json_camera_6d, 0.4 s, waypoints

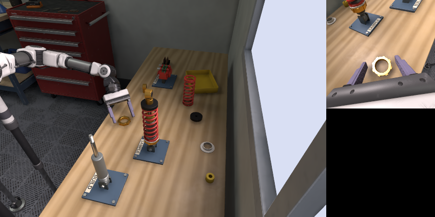R -180 41 976, 34 94 -4, -88 31 -36, 78. Base. Camera 678, 0 -77 -63
{"arm": {"position": [-0.180, 0.041, 0.976], "rotation": [0.331, -0.156, -0.931, -0.879, 0.306, -0.365], "gripper": 0.078}, "base": [0.000, 0.000, 0.000]}

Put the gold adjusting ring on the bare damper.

{"arm": {"position": [-0.179, 0.050, 0.982], "rotation": [0.332, -0.156, -0.930, -0.879, 0.307, -0.365], "gripper": 0.078}, "base": [0.000, 0.000, 0.000]}
